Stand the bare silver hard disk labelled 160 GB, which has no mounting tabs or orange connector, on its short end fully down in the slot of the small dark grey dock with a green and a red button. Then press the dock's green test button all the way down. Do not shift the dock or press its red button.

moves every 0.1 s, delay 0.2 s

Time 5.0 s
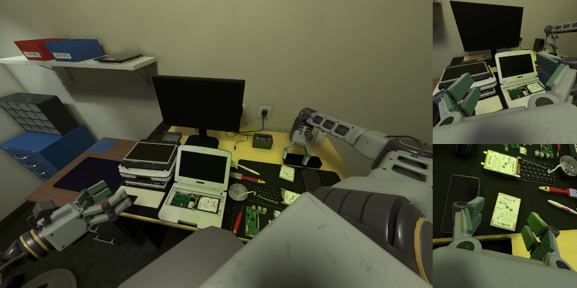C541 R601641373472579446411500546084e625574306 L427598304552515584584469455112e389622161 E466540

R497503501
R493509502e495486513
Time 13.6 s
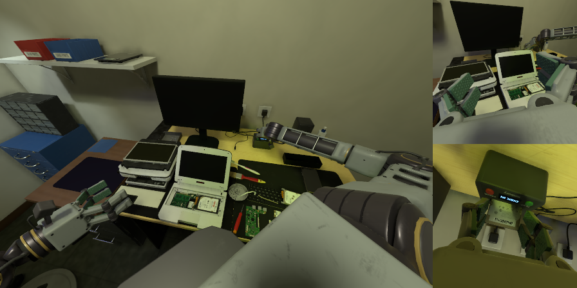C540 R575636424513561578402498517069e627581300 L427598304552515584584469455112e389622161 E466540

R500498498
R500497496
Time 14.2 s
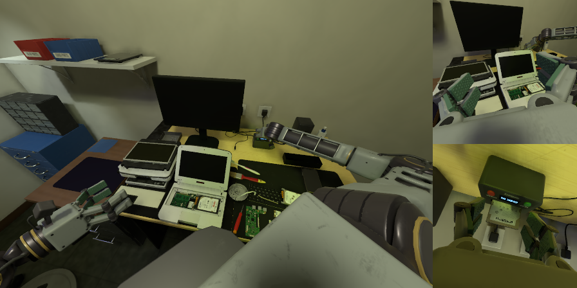C541 R574634419513562577402499517082e628583296 L427598304552515584584469454112e389622160 E466540

hold
R500499500
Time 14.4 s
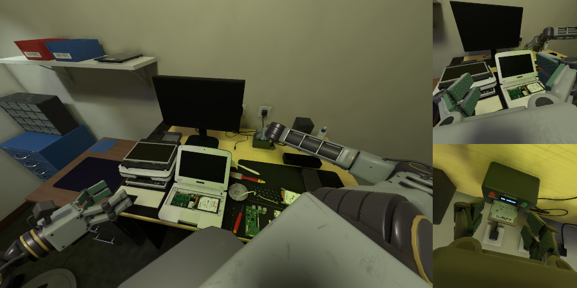C540 R573633417514562577402500517082e628584295 L427598304552515584584469454112e389622161 E466540

hold
hold
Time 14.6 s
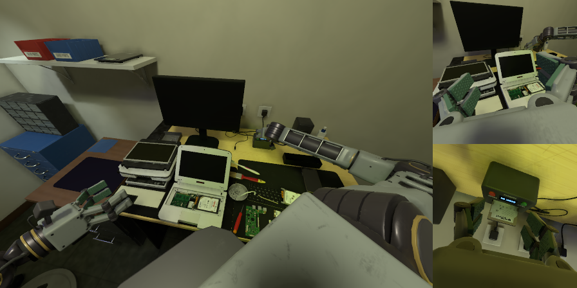C541 R573633417514562577402500517082e628584295 L427598304552516584584469455112e389622161 E466540

R495496499500497500460
R489496501500494500460
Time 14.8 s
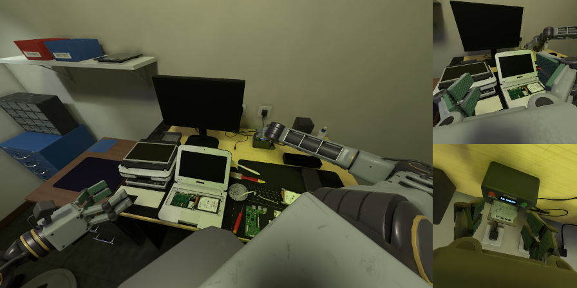C541 R573633417514562577402500517082e628584295 L427598304552515584584469454112e389622161 E466540

R487496502500489500460
R489497503500485500460
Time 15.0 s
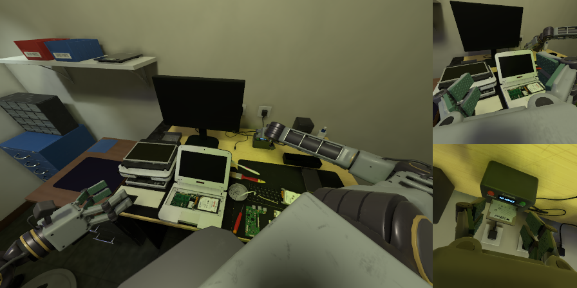C540 R571633417510563577401500513064e628583296 L427598304552515584584469455112e389622161 E466540

R491498503499484500460
R491498503499484500476e501499498
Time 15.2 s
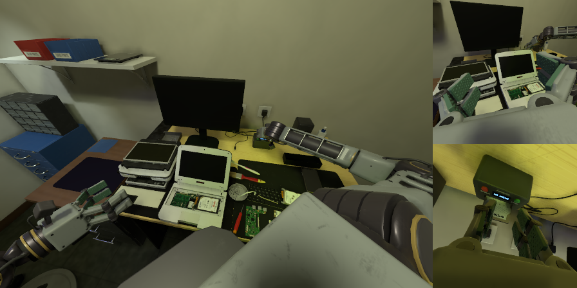C541 R568632419500563578400500500019e628583294 L427598304552515584584469455112e389622161 E466540

R492499504499483500500e500502498
R494500504500483501500
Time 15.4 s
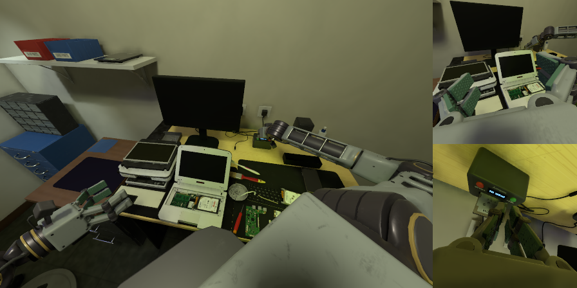C540 R567632419493563577400501491000e629583294 L427598304552515584584469454112e389622161 E466540

R496500503500483501500
R497501503500484500500
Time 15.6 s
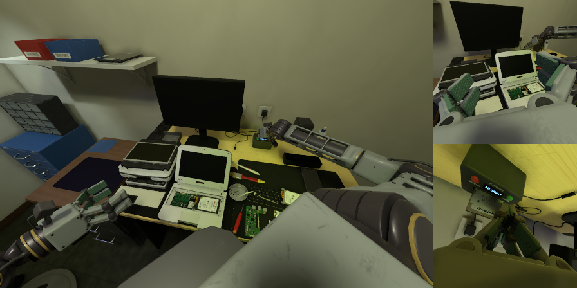C540 R566633421484563576402500479000e629583293 L427598304552515584584469455112e389622161 E466540

R497503504500486500500e500492506
R498505504500489500500e498499506
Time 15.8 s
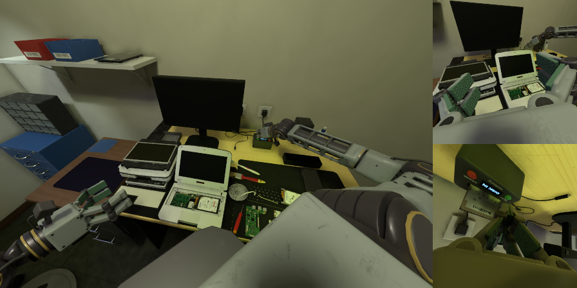C540 R565634422473563572406500465000e629581293 L427598304552515584584469455112e389622161 E466540

R499507502500494500500e498501504
R500506500
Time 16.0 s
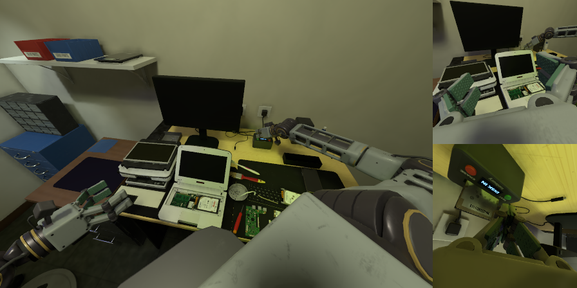C540 R565635423469564571408500460000e629580294 L427598304552515584584469455112e389622161 E466540

R500506498
R500505498
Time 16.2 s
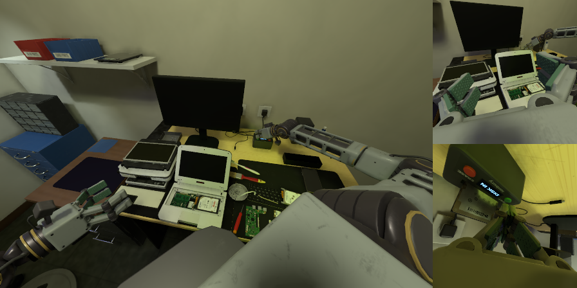C541 R565637423468563570409500458000e629581295 L427598304552515584584469455112e389622161 E466540

R499505498
R500505498
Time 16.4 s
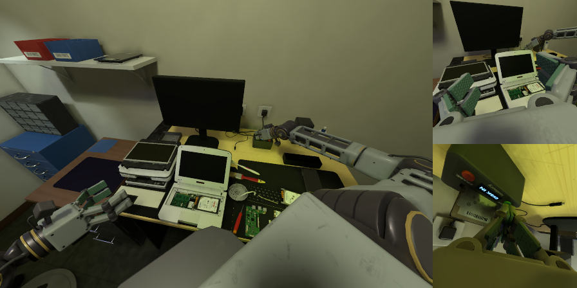C540 R565638423467563570409500458000e629581295 L427598304552515584584469455112e389622161 E466540

R500506498
R500505498
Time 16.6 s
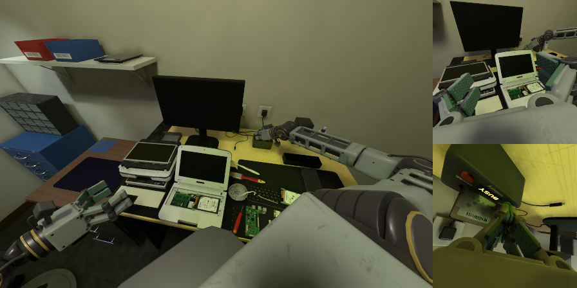C540 R565638423467563571409500458000e629581296 L427598304552515584584469454112e389622161 E466540

R500501498
R500496498
R500489497
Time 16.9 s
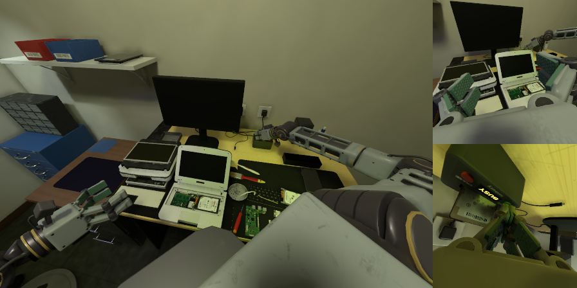C540 R565638423468563571409500458000e629581296 L427598304552515584584469455112e389622161 E466540

R500483494
R501479488500500500500
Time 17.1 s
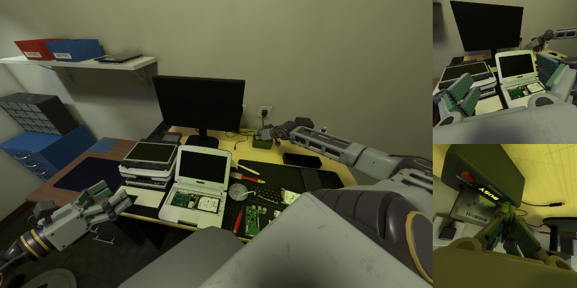C541 R565637423468564570409500458000e629581294 L427598304552516584584469455112e389622161 E466540

R502480484
R502486488
